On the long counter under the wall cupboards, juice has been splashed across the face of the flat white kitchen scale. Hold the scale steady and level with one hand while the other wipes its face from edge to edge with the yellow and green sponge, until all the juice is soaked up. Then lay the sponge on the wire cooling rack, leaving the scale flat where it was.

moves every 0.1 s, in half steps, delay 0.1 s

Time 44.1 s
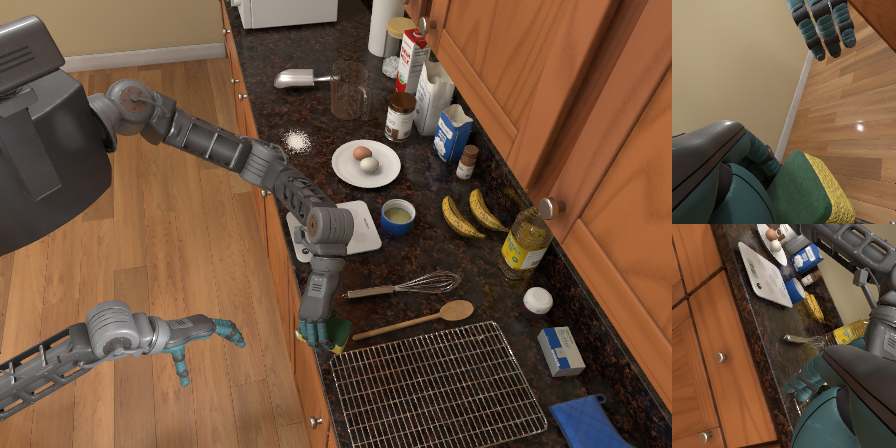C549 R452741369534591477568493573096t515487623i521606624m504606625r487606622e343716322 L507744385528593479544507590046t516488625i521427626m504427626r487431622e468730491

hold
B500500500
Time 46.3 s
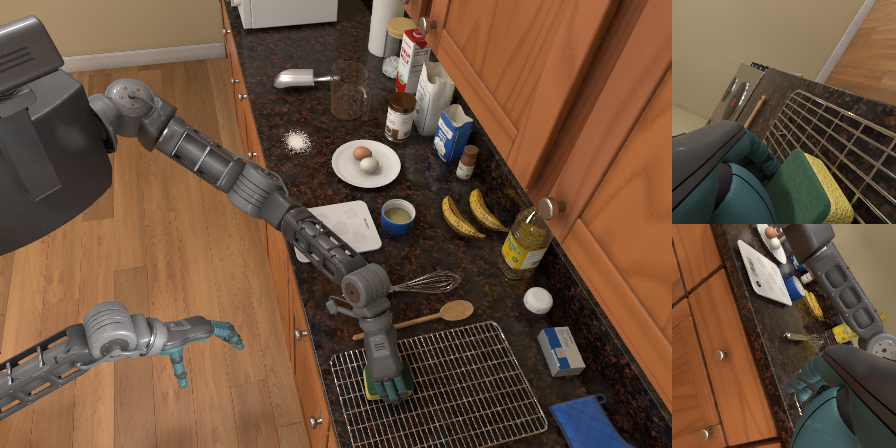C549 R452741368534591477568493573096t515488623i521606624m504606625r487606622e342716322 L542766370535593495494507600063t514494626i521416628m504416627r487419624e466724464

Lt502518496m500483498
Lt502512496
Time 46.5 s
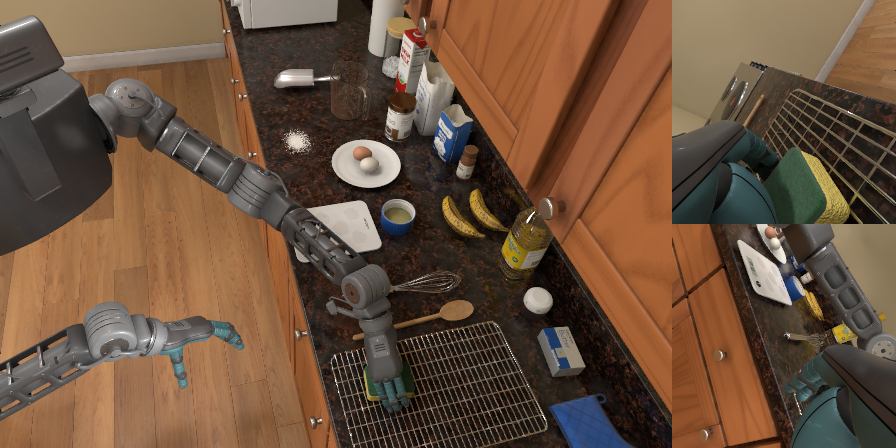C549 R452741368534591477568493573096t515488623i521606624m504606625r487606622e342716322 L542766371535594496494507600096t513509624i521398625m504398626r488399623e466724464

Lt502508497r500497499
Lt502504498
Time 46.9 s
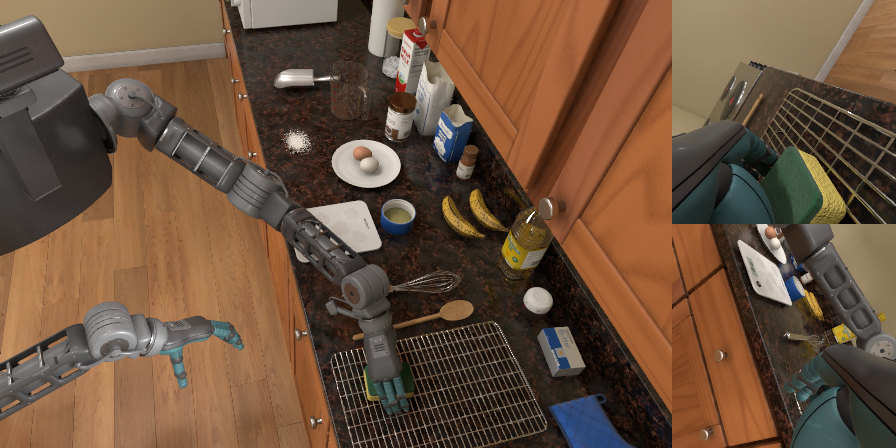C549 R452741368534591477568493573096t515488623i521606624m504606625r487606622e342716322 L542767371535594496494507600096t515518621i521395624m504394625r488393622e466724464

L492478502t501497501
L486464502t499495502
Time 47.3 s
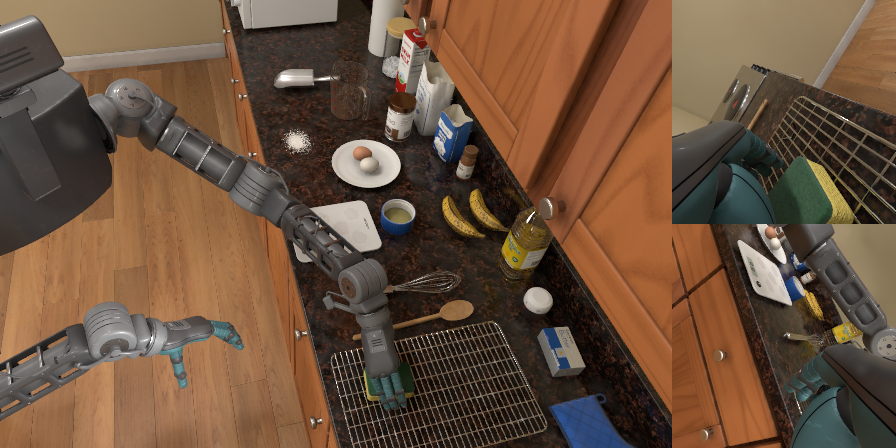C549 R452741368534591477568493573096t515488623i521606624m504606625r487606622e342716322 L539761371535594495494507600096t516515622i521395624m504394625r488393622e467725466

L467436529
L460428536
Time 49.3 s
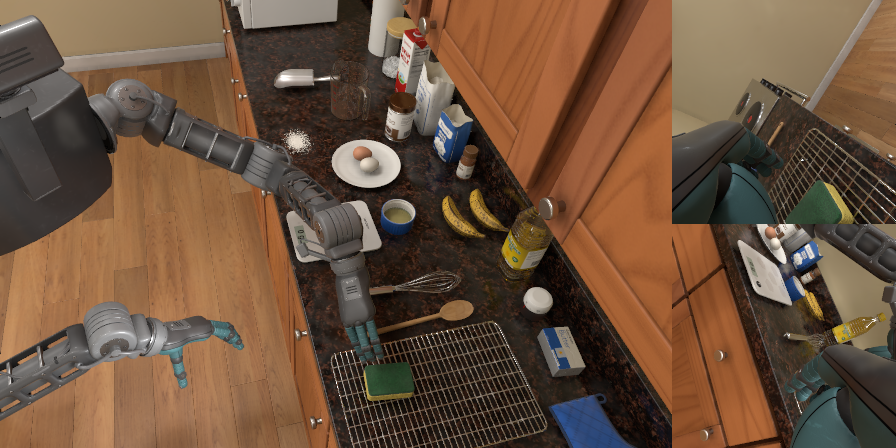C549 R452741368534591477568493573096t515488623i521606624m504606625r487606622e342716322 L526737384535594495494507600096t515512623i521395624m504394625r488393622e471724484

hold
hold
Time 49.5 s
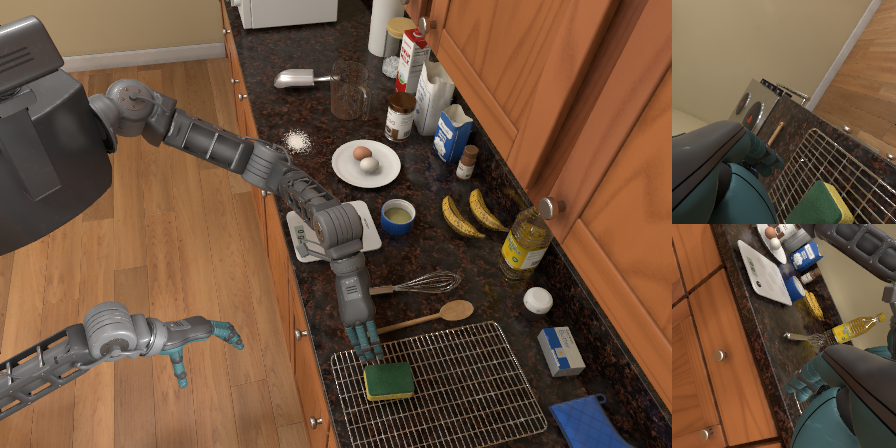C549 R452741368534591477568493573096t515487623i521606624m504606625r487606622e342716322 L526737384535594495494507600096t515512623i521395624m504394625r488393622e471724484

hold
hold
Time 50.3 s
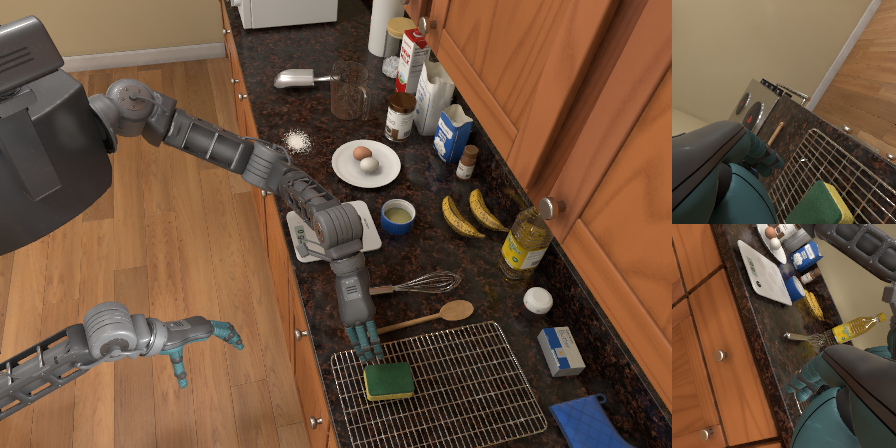C549 R452741368534591477568493573096t515488623i521606624m504606625r487606622e342716322 L526737384535594495494507600096t515512623i521395624m504394625r488393622e471724484

hold
hold
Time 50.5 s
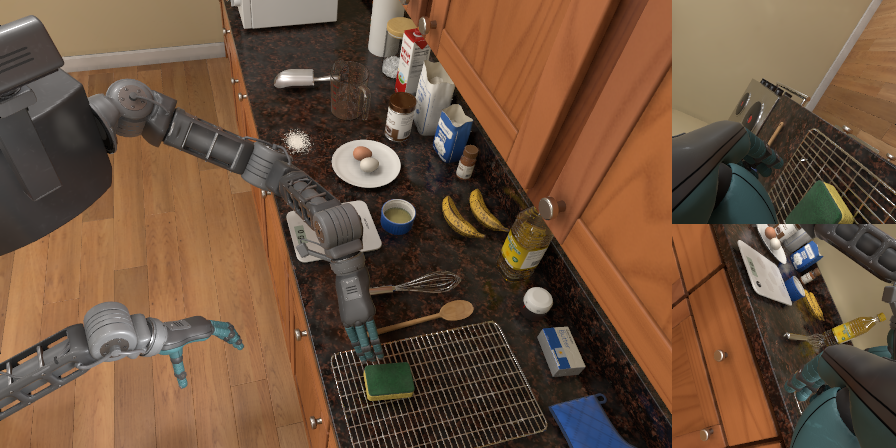C549 R452741368534591477568493573096t515487623i521606624m504606625r487606622e342716322 L526737384535594495494507600096t515512623i521395624m504394625r488393622e471724484

hold
hold
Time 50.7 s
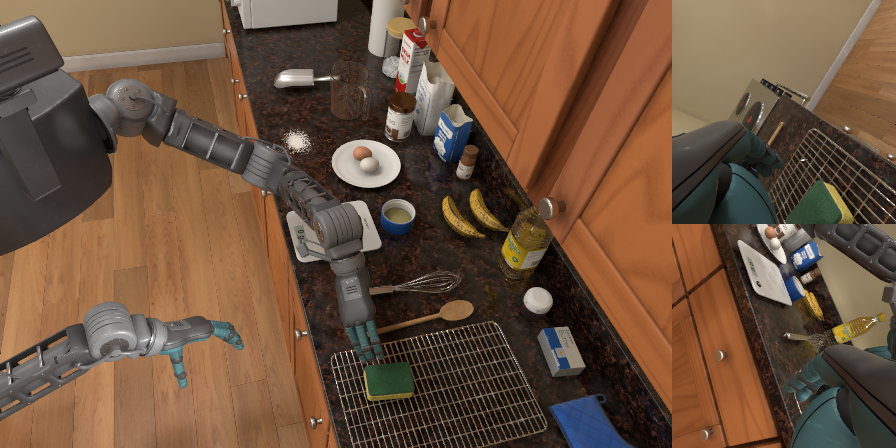C549 R452741368534591477568493573096t515487623i521606624m504606625r487606622e342716322 L526737384535594495494507600096t515512623i521395624m504394625r488393622e471724484

hold
hold
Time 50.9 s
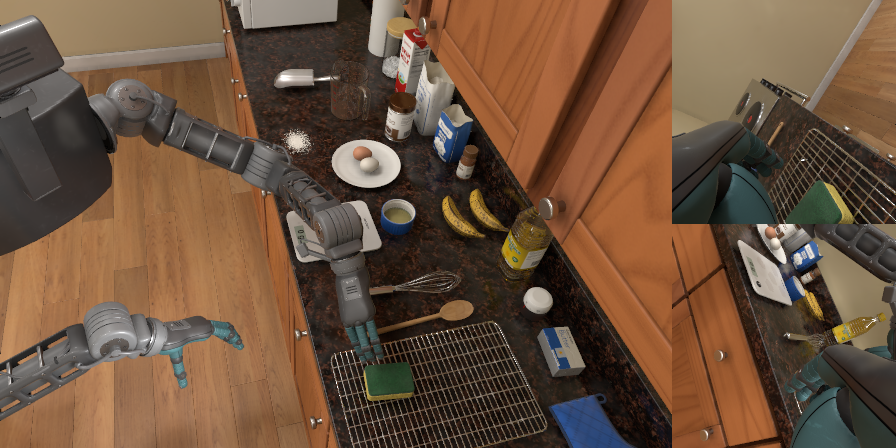C549 R452741368534591477568493573096t515487623i521606624m504606625r487606622e342716322 L526737384535594495494507600096t515512623i521395624m504394625r488393622e471724484

hold
hold
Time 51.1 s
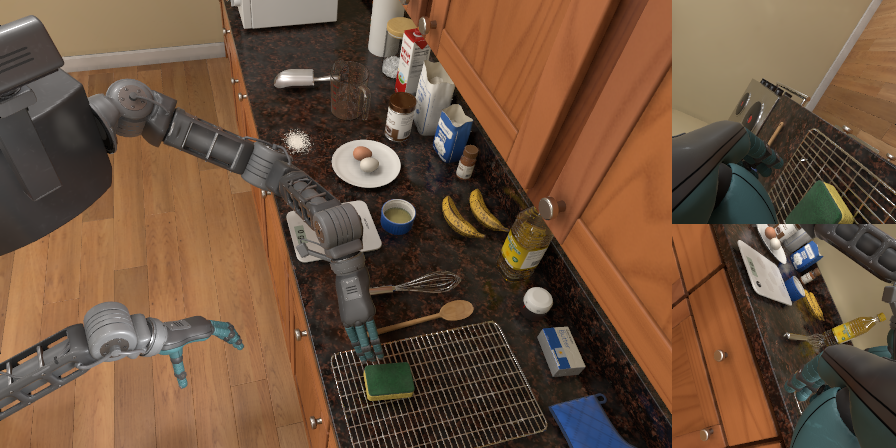C549 R452741368534591477568493573096t515488623i521606624m504606625r487606622e342716322 L526737384535594495494507600096t515512623i521395624m504394625r488393622e471724484

hold
hold
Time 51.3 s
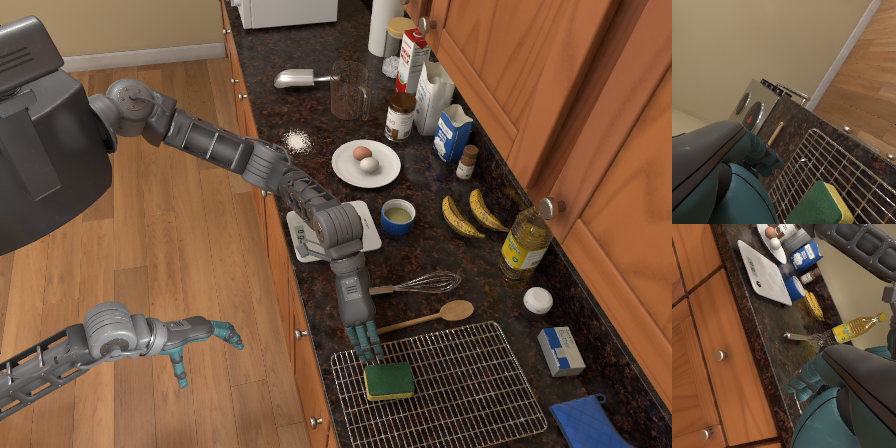C549 R452741368534591477568493573096t515488623i521606624m504606625r487606622e342716322 L526737384535594495494507600096t515512623i521395624m504394625r488393622e471724484

hold
hold
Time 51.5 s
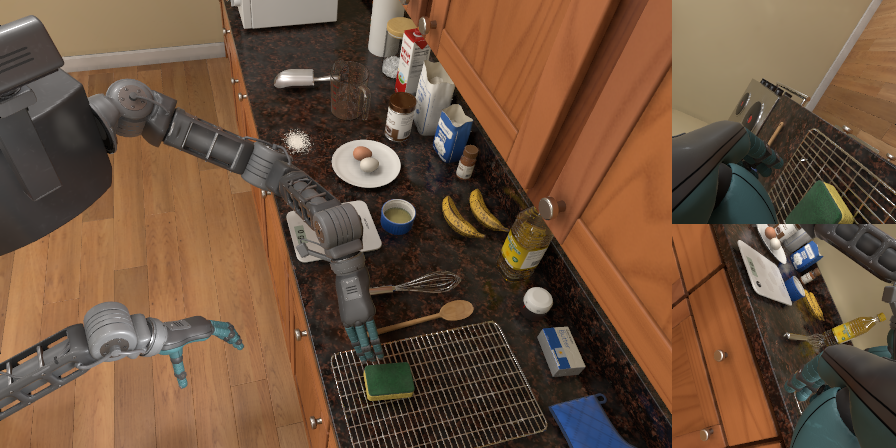C549 R452741368534591477568493573096t515488623i521606624m504606625r487606622e342716322 L526737384535594495494507600096t515512623i521395624m504394625r488393622e471724484

hold
hold
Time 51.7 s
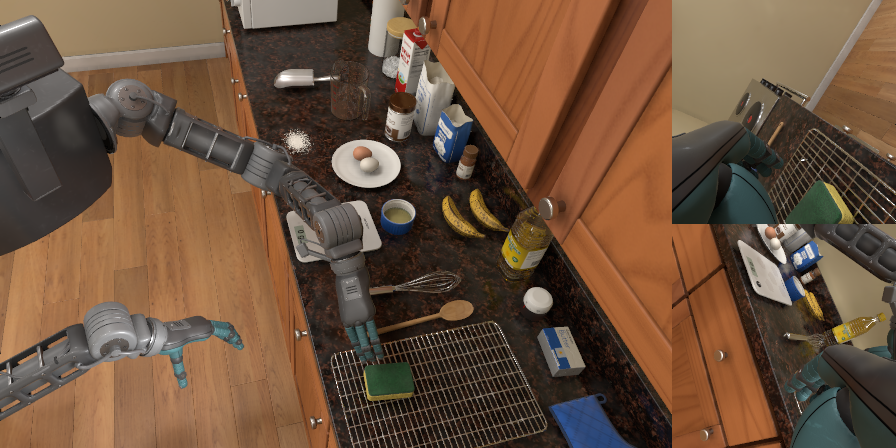C549 R452741368534591477568493573096t515488623i521606624m504606625r487606622e342716322 L526737384535594495494507600096t515512623i521395624m504394625r488393622e471724484

hold
hold
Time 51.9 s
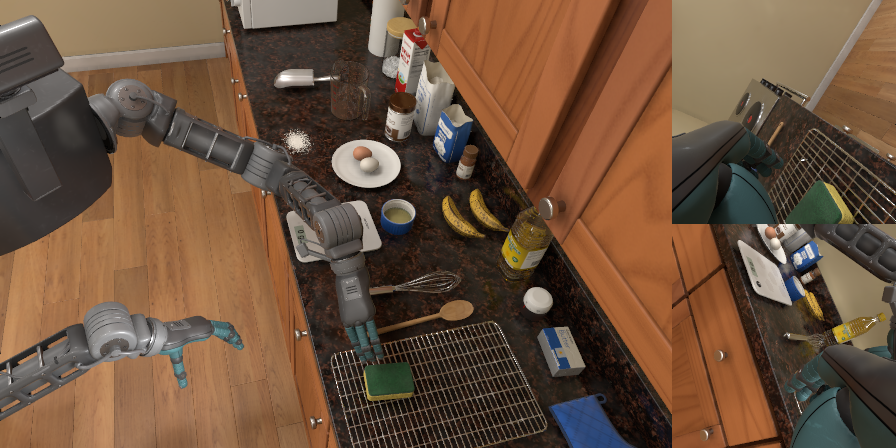C549 R452741368534591477568493573096t515488623i521606624m504606625r487606622e342716322 L526737384535594495494507600096t515512623i521395624m504394625r488393622e471724484

hold
hold
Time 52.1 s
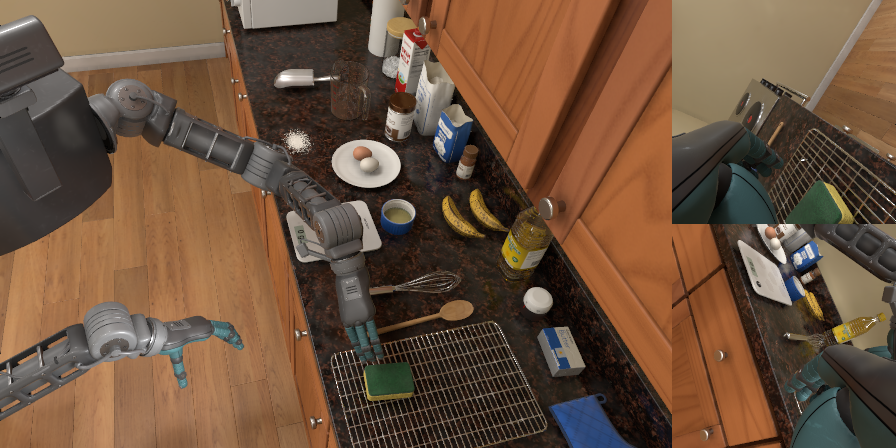C549 R452741368534591477568493573096t515488623i521606624m504606625r487606622e342716322 L526737384535594495494507600096t515512623i521395624m504394625r488393622e471724484

hold
hold
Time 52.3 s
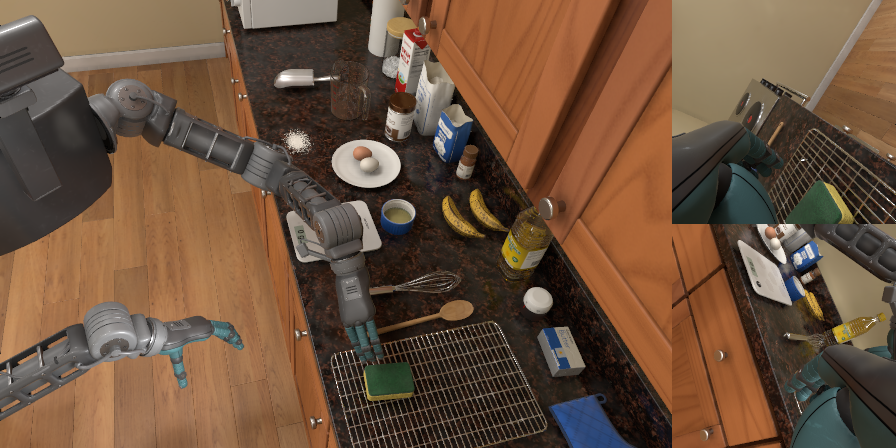C549 R452741368534591477568493573096t515488623i521606624m504606625r487606622e342716322 L526737384535594495494507600096t515512623i521395624m504394625r488393622e471724484

done
